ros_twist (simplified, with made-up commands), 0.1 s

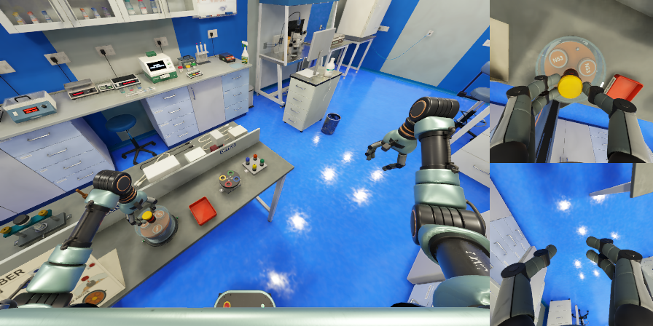R 563 -527 333, 8 -2 -100, 88 46 7, 45, tips 0 -31 146, 12 30 147, -12 31 147. L 422 403 163, 0 0 -100, 81 -58 0, 30, tips 0 23 145, 12 -24 147, -12 -23 147. Base. Head 0 48. Camera 132 0 808, 67 0 -75, 0 -100 0

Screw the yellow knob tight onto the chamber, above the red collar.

right_twist: {linear: {x: 0.000, y: 0.000, z: 0.000}, angular: {x: 0.00, y: 0.00, z: 0.00}}
right_gripper: {position: 0.045}
right_thumb: {thumb_x: 0.000, thumb_y: 0.000, thumb_z: 0.000}
right_index: {index_x: 0.000, index_y: 0.000, index_z: 0.000}
right_middle: {middle_x: 0.000, middle_y: 0.000, middle_z: 0.000}
left_twist: {linear: {x: -0.002, y: -0.004, z: 0.000}, angular: {x: 0.00, y: 0.01, z: -2.08}}
left_gripper: {position: 0.015}
left_thumb: {thumb_x: 0.000, thumb_y: 0.000, thumb_z: 0.000}
left_index: {index_x: 0.000, index_y: 0.000, index_z: 0.000}
left_middle: {middle_x: 0.000, middle_y: 0.000, middle_z: 0.000}
cmd_vel: {linear: {x: 0.000, y: 0.000}, angular: {z: 0.00}}
head: {pan: 0.00, tilt: 0.00}
